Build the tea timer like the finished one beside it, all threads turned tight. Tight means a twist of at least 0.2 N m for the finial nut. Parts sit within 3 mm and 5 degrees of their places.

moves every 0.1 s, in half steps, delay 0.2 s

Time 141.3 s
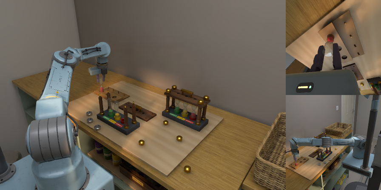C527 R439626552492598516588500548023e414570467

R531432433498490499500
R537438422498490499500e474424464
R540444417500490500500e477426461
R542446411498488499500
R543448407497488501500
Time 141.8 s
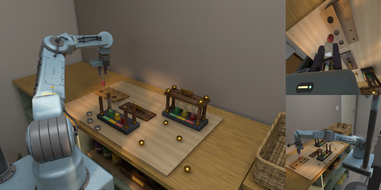C527 R446610539490598515584500555023e409554461

R543454407497490501500
R545460408498490499500
R545464408498488499500e508438454
R547468405498488499500
R547474403500490500500
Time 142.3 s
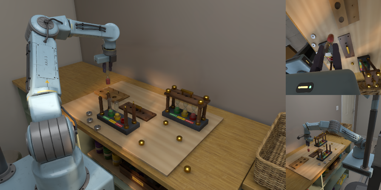C527 R459596512489598514577500564023e409530445

R547482403500490500500
R550492402498488499500
R549504403498488499500e526462461
R546520406498490499500e526472472
R544540412498494499500e527482485
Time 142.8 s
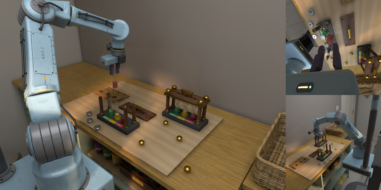C527 R471591487488598513570500571023e414517434

R538562427500496500500e528498505
R529582445
R517584464
R507568481
R503550493
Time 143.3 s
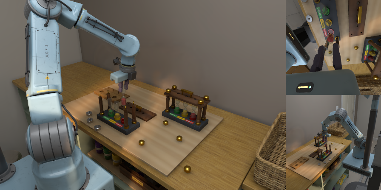C527 R482607465487598512566500575023e423516434

R503528499
R500514500
hold
hold
hold
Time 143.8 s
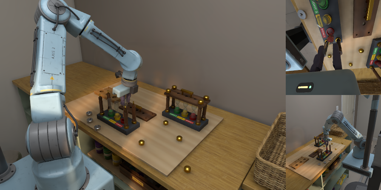C527 R482617463487598512566500575023e425519438

R494510504
R486520509501500498500
R486522509
R491520505
R499518502
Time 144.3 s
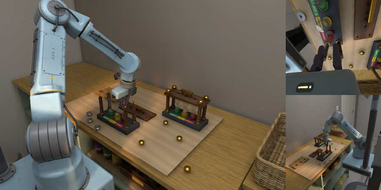C527 R480620465488599512566499575023e423521440

R500516500
R500516500
R500516500
hold
R500502500
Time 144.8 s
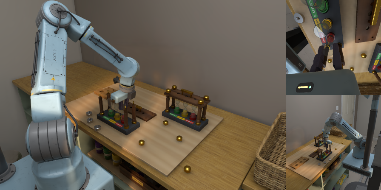C527 R480624465488599512566499575023e424523442

hold
hold
R500500500499500497510
hold
R500500500500500500500
hold
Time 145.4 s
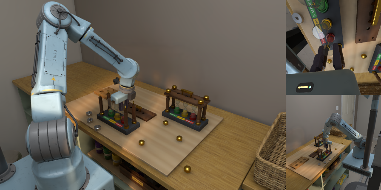C527 R480625465489599511566499575029e423524443

R501492503
R501480503
R501468503
R499460502e490482481
R484456509498494499500e477482478
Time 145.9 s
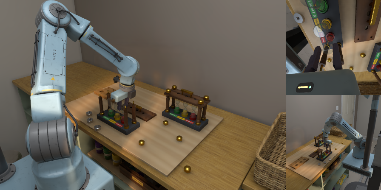C527 R480621465488599512566499575033e423522441

R457456526496488499500e457484472
R432464540497484497512e444490473
R418472549496480494500e436498477
R412484553496478494500e436506483
R409498554496478494500e439516491
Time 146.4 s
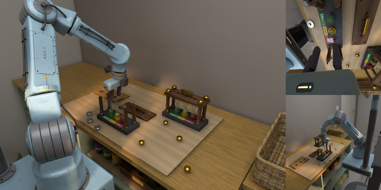C527 R467610473490599508556499583045e411518434

R409512554496480494500e441524498
R412524553498480495500e446532506
R420540550498480495500e449540514
R426558546498478495500e452550522
R440574536498478495500
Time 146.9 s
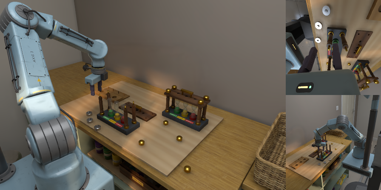C527 R443615488495600502539500592045e395526435

R455586525498480495500
R472584517500482496500
R486568509500486496500
R497546503500492496500
R500528500501494498500
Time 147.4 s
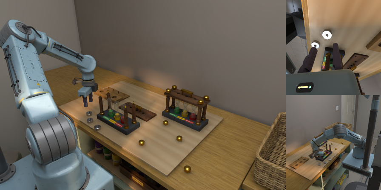C527 R432636495499600500522500598045e387540442

R500512500
R500502500
R500500500
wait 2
R496512499
R494524498
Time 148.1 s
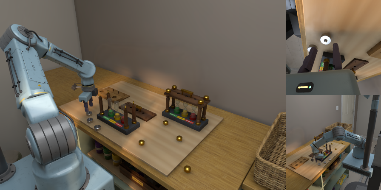C527 R432640495500600500519500598045e387542444

R494534498
R499536497
R499528497e494522510
R499518497
R499508497
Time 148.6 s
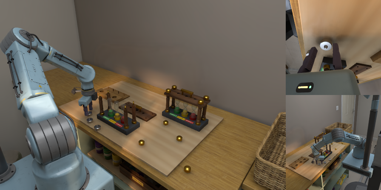C527 R431647494500600500519500598045e386547446

hold
R500500500
R500500500500500500460
R500500500500500500460
R499500497500500500460
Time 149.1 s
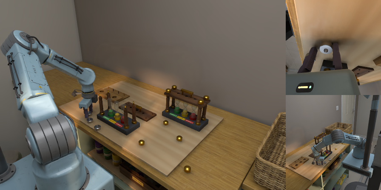C527 R431649494500600500519500598045e386548447

R498500499500500500466
hold
R500500500
R500496500
R500480500
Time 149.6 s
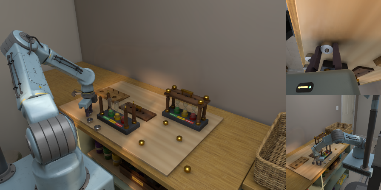C527 R430649494500600500519500598030e385548446

R502460501500498500500
R503436497500496500500
R506414496498494499500
R513404494498492499500
R519402495500492500500e519442462
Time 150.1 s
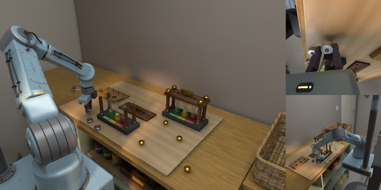C527 R431638493500600500517500598030e387538441

R530402488500492500500e526444463
R542410482500492500500e533446466
R562426475500492500500e545450475
R576450470500492500500e551458486
R584482467500492500500e552474499
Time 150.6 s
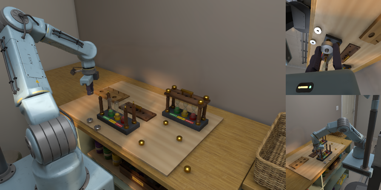C527 R439611490500600500509500600030e396523431

R582508468500494500500
R561522477498496499500
R539522483498496499500
R518518492
R508512497
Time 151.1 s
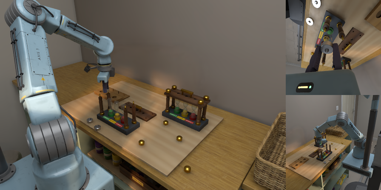C527 R459609482500600500504500600030e406519433

R503506499
hold
hold
hold
R499518502503498499500
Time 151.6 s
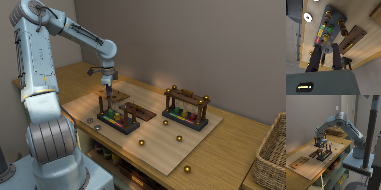C527 R461612481500600499503501600030e408520435

R499534502
R499534502502500501500
R500524500
R500520500
R500518500
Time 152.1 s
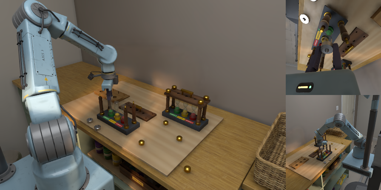C527 R461618481500600501502499600030e408522437

R500510500
R500502500
hold
hold
R500502500500500500510
R499502502
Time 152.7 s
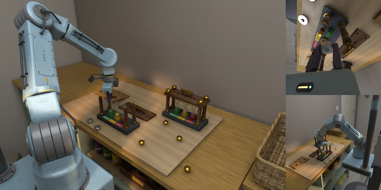C527 R461621481500600501502499600030e408523439

hold
hold
R500492500
R501482503
R499470502
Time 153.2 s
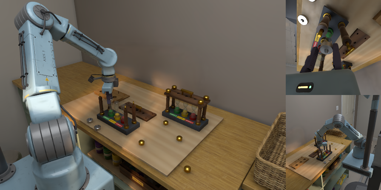C527 R461621482500600501502499600040e408523439

R499464502500498500500
R488460497500490500500
R468458494500478500500e484474464
R448466490500470500504
R434482489500466500500
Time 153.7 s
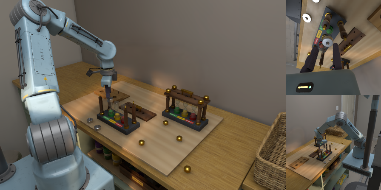C527 R459612482500600501497499600040e408519434

R427500488500466500500
R427518488500466500500
R438536488500466500500
R446550489500464500500
R458562492500464500500
